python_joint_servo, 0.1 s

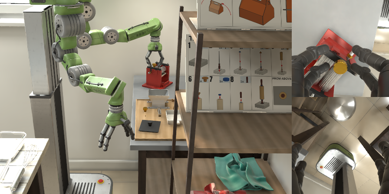R joints 52 -29 77 54 134 129 -138, 315 -493 87, 0 0 -100, -76 -65 0, 126, tips 18 -74 147, 18 74 147, -18 74 147, -18 -74 147. L joints 23 -8 89 23 59 -136 35, 498 341 171, 0 -13 -99, -100 -8 1, 38, tips 18 27 147, 18 -27 147, -18 -27 147, -18 27 146. Torso joints 812. Base. Camera 429 -1801 869, 1 92 -40, 100 0 2
right.servo_j([0.902, -0.499, 1.349, 0.946, 2.339, 2.244, -2.412])
right.gripper.move(0.126)
right.move_thumb(0.018, -0.074, 0.147)
right.move_index(0.018, 0.074, 0.147)
right.move_middle(-0.018, 0.074, 0.147)
right.move_ring(-0.018, -0.074, 0.147)
left.servo_j([0.402, -0.138, 1.560, 0.394, 1.022, -2.378, 0.606])
left.gripper.move(0.038)
left.move_thumb(0.018, 0.027, 0.147)
left.move_index(0.018, -0.027, 0.147)
left.move_middle(-0.018, -0.027, 0.147)
left.move_ring(-0.018, 0.027, 0.146)
torso.move(0.812)
base.move(0.000, 0.000, 0.000)

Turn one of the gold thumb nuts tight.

left.servo_j([0.408, -0.191, 1.640, 0.348, 0.933, -2.232, 1.012])
left.move_ring(-0.018, 0.028, 0.146)
